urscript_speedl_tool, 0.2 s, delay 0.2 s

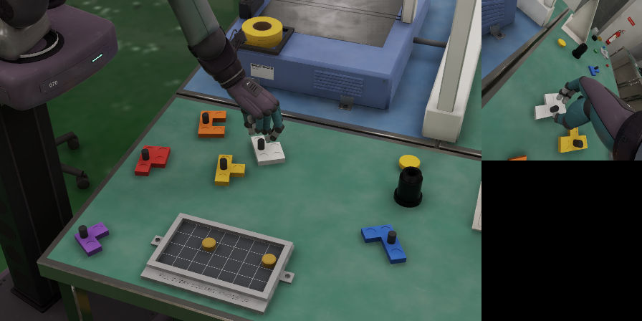R 24 924 1223, 0 100 0, 90 0 -43, 26, tips 15 26 124, 24 67 125, 6 68 125, -10 40 66, -21 39 60. Base. Camera 980, -1 63 77, 100 2 0

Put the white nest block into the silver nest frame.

speedl(in_tool([-0.002, -0.002, 0.015, 0.00, 0.00, 0.00]), a=5)
rq_move(186)
set_thumb([0.000, 0.000, 0.000])
set_index([0.000, 0.000, 0.000])
set_middle([0.000, 0.000, 0.000])
set_ring([0.000, 0.000, 0.000])
set_little([0.000, 0.000, 0.000])
set_base([0.000, 0.000, 0.00])
